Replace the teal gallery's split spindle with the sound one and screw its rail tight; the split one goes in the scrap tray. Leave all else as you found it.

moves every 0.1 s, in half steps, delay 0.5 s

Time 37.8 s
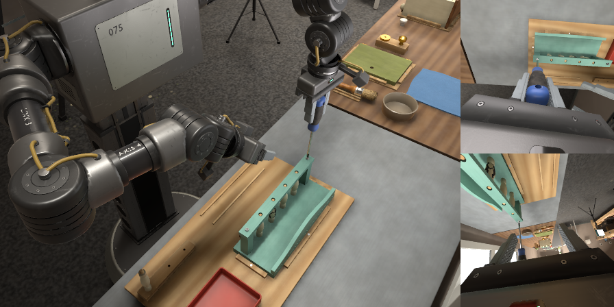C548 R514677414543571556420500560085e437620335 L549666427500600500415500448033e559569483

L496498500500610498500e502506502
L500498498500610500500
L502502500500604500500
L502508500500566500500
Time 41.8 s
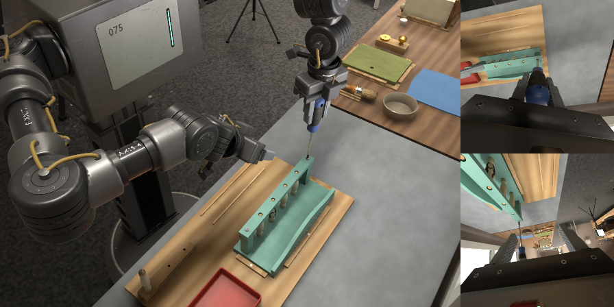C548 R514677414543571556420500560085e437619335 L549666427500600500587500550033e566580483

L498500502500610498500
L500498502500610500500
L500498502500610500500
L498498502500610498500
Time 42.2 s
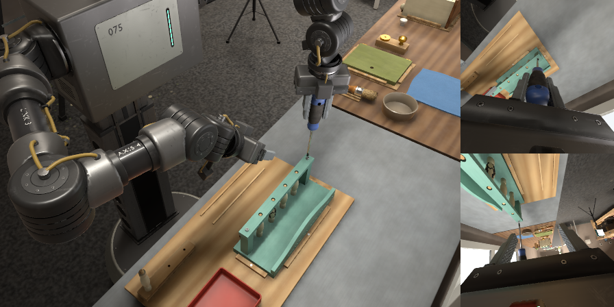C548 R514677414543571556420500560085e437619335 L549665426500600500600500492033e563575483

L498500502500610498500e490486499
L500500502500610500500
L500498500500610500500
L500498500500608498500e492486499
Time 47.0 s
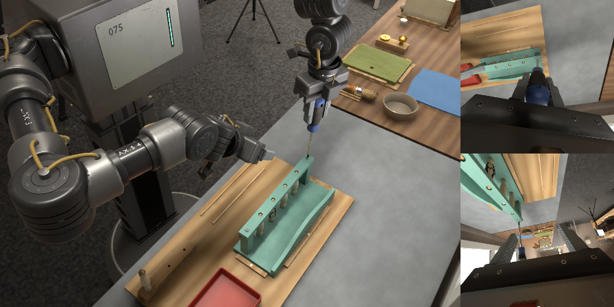C548 R514677414543571556420500560085e437620335 L549667426501600500587499549033e565579483

L498486500500544500500
L498492500500584500500
L498498500500604500500e494486503
L500500500500610500500
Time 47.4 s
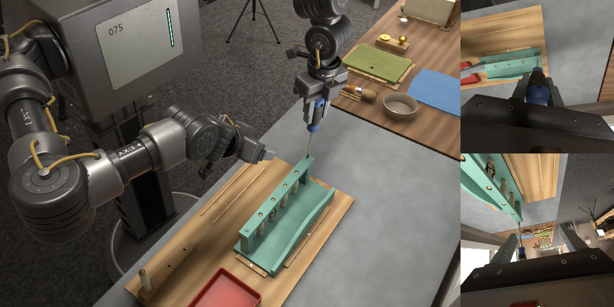C548 R514677414543571556420500560085e437620335 L549666426500600500587500550033e565579483

L498498502500610498500
L496498502500608498500e492486503
L498500502500610500500
L500500504500610500500e492486501
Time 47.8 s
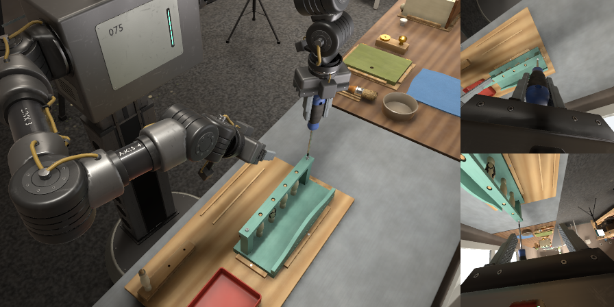C548 R514677414543571556420500560085e437619335 L549665426500600500599500511033e565578483

L502498502500610500500
L498498502500608498500
L498500502500608498500e492486501
L502500500500610500500
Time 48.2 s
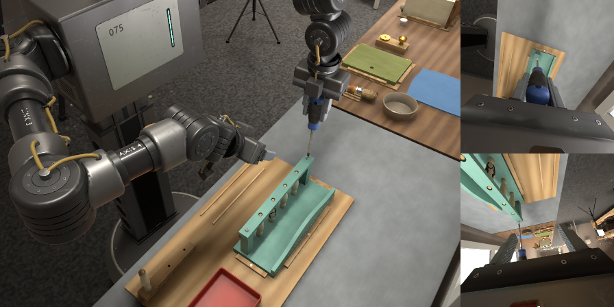C548 R514677414543571556420500560085e437620335 L548665427500600500570500429033e563575483

L502498500500610500500
L502498500500610500500e490486501
L498500502500610498500
L498500502500610498500
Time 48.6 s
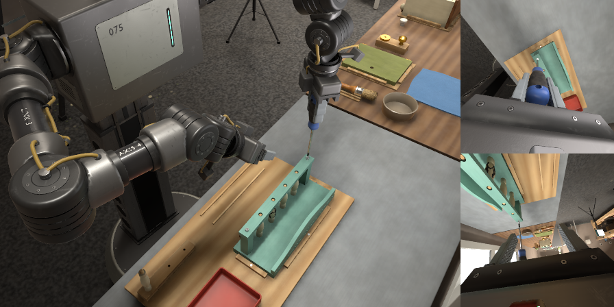C548 R514677414543571556420500560085e437619335 L548665427500600500498500400033e561572484

L502498500500610500500e504504502
L502498500500610500500
L502500500500610500500
L502500500500608500500
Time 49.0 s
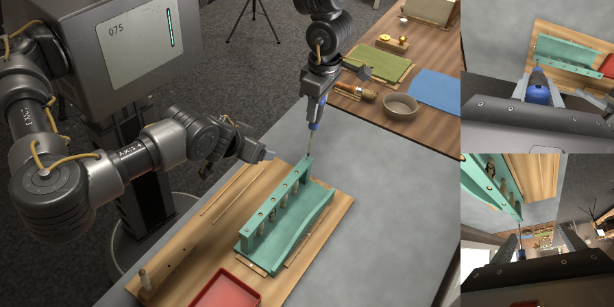C548 R514677414543571556420500560085e437620335 L549665427500600500427500432033e559569483

L502498500500610500500e502504500
L500498498500610500500
L500500498500610500500
L498502500500602498500
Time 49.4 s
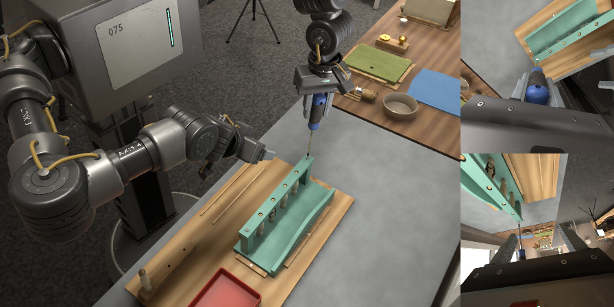C548 R514677414543571556420500560085e437619335 L549665427500600500400500505033e559569484

L498508500500566498500
L500514500500518500500
L502512500500460502500
L500506500500414500500
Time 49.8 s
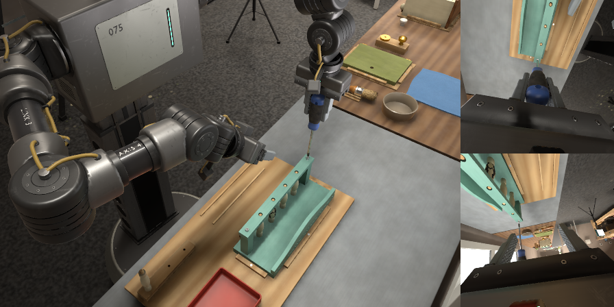C548 R514677414543571556420500560085e437619335 L549665427500600500434500575033e559569483

L498504500500392500500
L498504504498390500500e509512505
L500504504498390502500
L500504500500388502500
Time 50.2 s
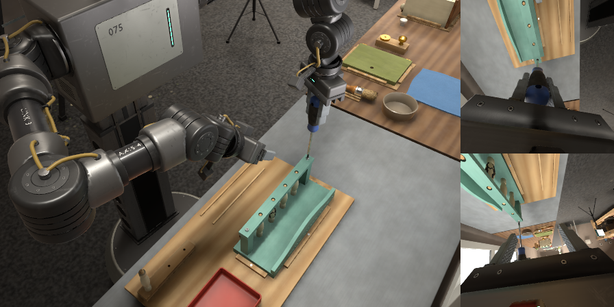C548 R514677414543571556420500560085e437619335 L549667427500600500454500589033e559569483

L500504500500388502500
L496504500500388500500e508512501
L496504500500388500500
L500504500500390502500
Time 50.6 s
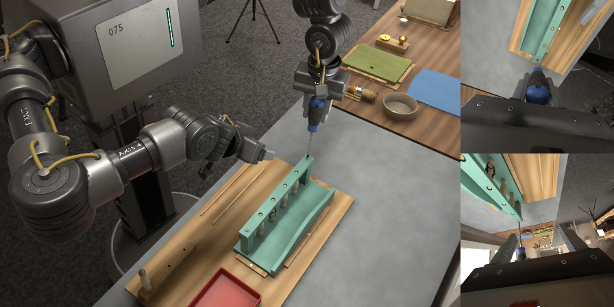C548 R514677414543571556420500560085e437620335 L549667427501600499406501534033e561572483

L498504502498390502500e508512503
L498504500498388502500e502502502
L498504498500388502500
L498504498500390502500e504508498
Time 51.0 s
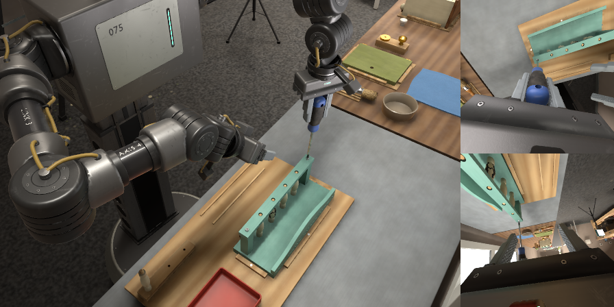C548 R514677414543571556420500560085e437620335 L549666427501600500416501446033e563575483

L500504498500388502500
L500504500498388502500
L500504500498390502500e506514501
L500504500498388502500
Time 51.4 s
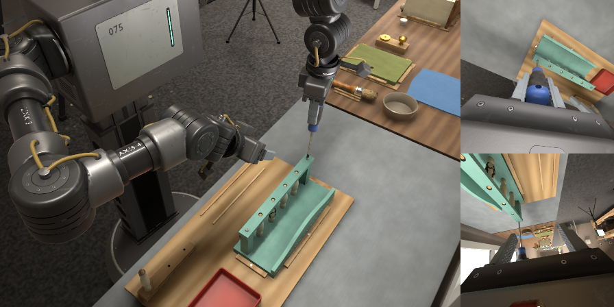C548 R514677414543571556420500560085e437619335 L549666427501600500479500402033e564576483

L500504496500388502500e504508498
L500504496500388502500e496494497
L498504496500388500500
L500504500498390500500e504506502
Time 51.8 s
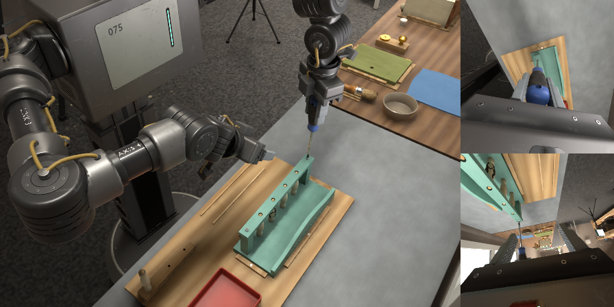C548 R514677414543571556420500560085e437620335 L549666427500600500556500417033e565578483

L502504500498388502500
L502504502498396502500
L502504500500432502500
L502504500500472502500
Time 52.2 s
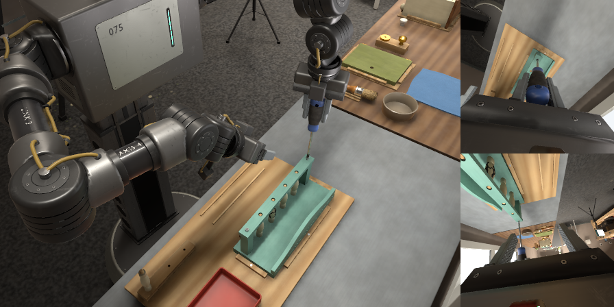C548 R514677414543571556420500560085e437619335 L549666427500600500596500473033e565578483

hold
hold
L500496500
L498490500500508500500
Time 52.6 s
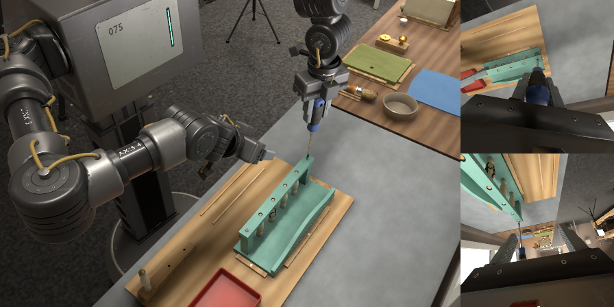C548 R514677414543571556420500560085e437619335 L549666426500600500588500548033e566580483

L498488500500544500500e490482503
L496494500500584498500e490482501
L496496500500604498500
L498498500500608500500
L500500502500610500500e492486501
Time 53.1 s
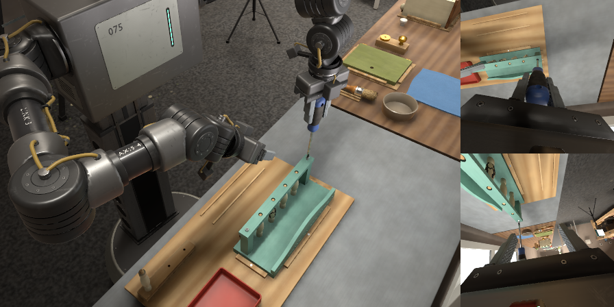C548 R514677414543571556420500560085e437619335 L549666426500600500587500550033e566580483

L502500502500610500500
L498500502500610498500
L496498502500610498500e492486501
L496498502500610498500
